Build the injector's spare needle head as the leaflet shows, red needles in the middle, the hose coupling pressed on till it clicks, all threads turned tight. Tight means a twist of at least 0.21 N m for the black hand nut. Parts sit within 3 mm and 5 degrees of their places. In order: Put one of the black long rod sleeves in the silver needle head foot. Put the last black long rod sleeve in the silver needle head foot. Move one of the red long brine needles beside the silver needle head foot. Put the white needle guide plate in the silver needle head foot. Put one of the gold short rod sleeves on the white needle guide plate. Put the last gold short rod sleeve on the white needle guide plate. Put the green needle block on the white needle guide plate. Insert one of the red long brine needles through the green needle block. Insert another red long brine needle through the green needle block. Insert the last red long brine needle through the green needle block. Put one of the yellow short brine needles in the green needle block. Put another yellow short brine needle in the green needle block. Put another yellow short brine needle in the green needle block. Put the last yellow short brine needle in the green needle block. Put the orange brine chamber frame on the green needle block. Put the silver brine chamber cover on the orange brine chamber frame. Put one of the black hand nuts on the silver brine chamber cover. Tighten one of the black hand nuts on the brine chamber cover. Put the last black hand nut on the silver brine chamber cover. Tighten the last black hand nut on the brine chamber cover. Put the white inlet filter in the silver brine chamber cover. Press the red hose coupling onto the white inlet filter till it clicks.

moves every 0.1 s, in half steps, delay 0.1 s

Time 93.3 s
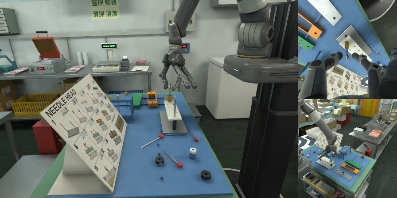C520 R525568487486597478572495431027t500474676i530625657m500524678r470624658e574427453

R500462500
R500476500
R500488500
hold
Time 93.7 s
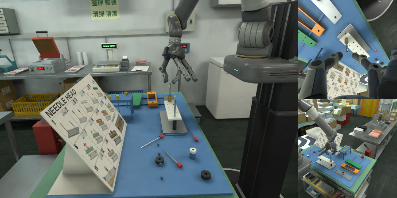C520 R525561487486597478572495431027t500474676i530625657m500524678r470624658e583422454

hold
hold
R494494502502494499500t500491500m500508500
R488488503503488498500t500483500m500517500
R479480504508476494500t500476500m500523500
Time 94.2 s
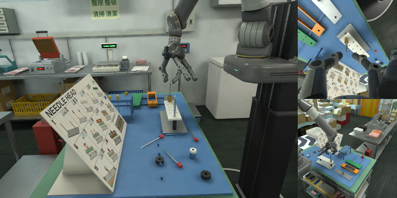C520 R525560487487597479573495432030t500472676i530625657m500526678r470624658e583422454

R471476507512464492500t500473500m500526500
R459482511518452491500t500476500m500523500
R452492511522444490500
R447498511523440492500m500507499
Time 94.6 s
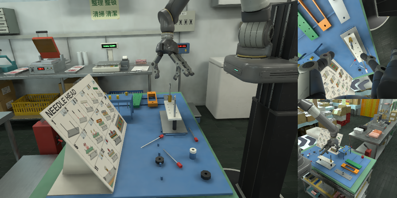C520 R519556489497599485588496453087t500445676i530625657m500555679r470624658e580425451

R448500513524438493500
R451500513527436497500t500498500
R450500512526438499500
R449500510526438502500
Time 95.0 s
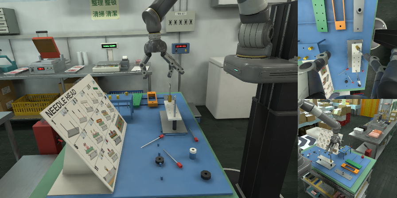C520 R508556492505600505600495498102t500437676i530625657m500562678r470624658e573431445

R450500512526438507500
R453500512526436509500
R456500513525436512500
R454500514523438516500
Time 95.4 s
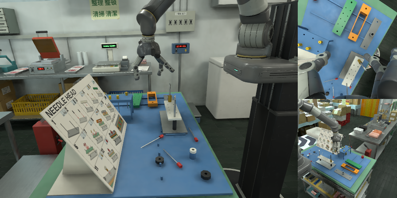C520 R496556495495597524589493545103t500436676i530624657m500562678r470624658e572433441

R454500514521438517500
R455500518518438519500
R458502516516440520500
R467500515512452518500
